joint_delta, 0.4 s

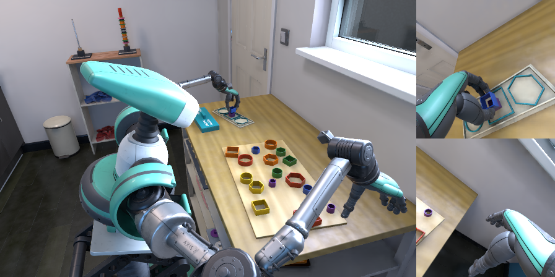R joints 122 71 -81 98 -99 80 -152, 591 -349 194, 0 0 -100, 100 -1 0, 96, tips 15 -12 123, 21 106 124, 4 106 125, -13 107 122, -28 104 102. L joints 119 80 -100 68 85 -57 9, 583 626 57, -2 0 -100, -94 -35 1, 30, tips 15 -24 125, 24 -68 125, 6 -70 126, -10 -41 63, -21 -40 57. Torso joints 130. Base. Camera 115 -746 696, 20 84 -50, 97 -25 -5

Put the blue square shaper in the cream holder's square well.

L491495496500487502521485t500497500i500502500m500500500r500500500l500500500 B500500500
